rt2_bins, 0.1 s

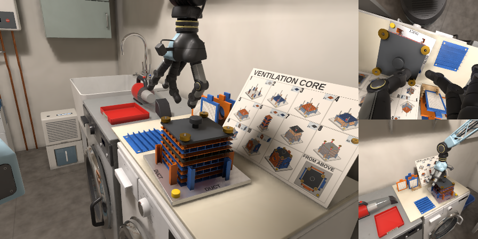R 599 -109 219, 1 0 -100, 12 99 0, 34, tips 0 -30 176, 30 124 157, 0 28 178, -30 122 159. Base. Camera 92 -519 402, 71 60 -36, 65 -76 3

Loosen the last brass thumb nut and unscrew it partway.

0 121 131 128 128 127 115 199 128 128 128 128 128 128 128 128 128 128 128 128 128 128 128
